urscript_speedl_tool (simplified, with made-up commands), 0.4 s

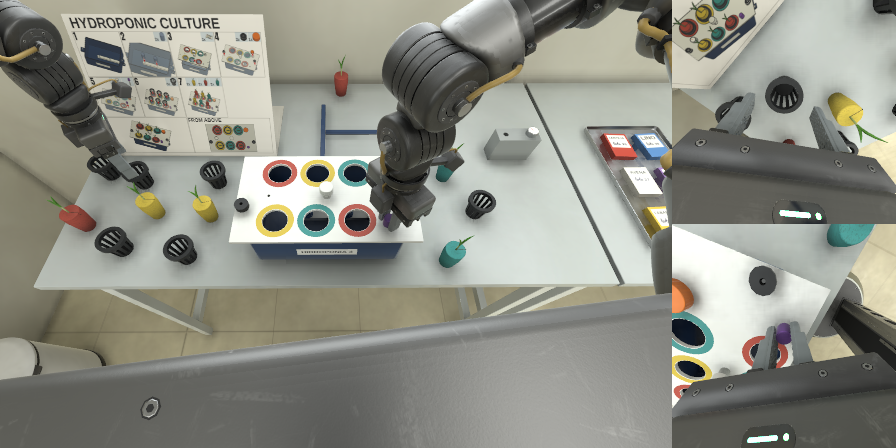R 99 481 279, 0 100 0, 55 0 -84, 18. L -469 508 445, -1 100 0, 58 0 -82, 75. Base. Camera 1443, 0 87 49, 100 0 0

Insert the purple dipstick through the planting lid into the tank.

right: speedl(in_tool([0.000, -0.001, 0.011, -0.01, 0.00, 0.00]), a=5)
right: rq_move(170)
left: speedl(in_tool([0.000, 0.000, 0.000, 0.00, 0.00, 0.00]), a=5)
left: rq_move(81)
set_base([0.000, 0.000, 0.000])
